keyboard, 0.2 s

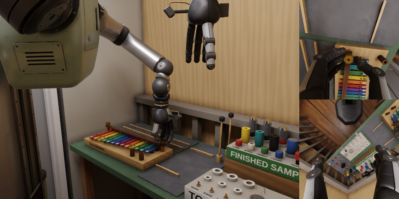R 131 65 679, 0 100 0, -4 0 100, 126, tips 0 -75 145, 23 74 147, 0 74 147, -23 74 147. L 43 445 1097, 0 100 0, -67 0 -74, 21, tips 0 19 144, 23 -17 145, 0 -20 146, -23 -17 145. Base. Camera 531, -1 24 97, 100 3 0

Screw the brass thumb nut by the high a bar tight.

L> e11 x17 thumb 0 -5 -2 index 0 3 -1 middle 0 4 -1 ring 0 3 -1
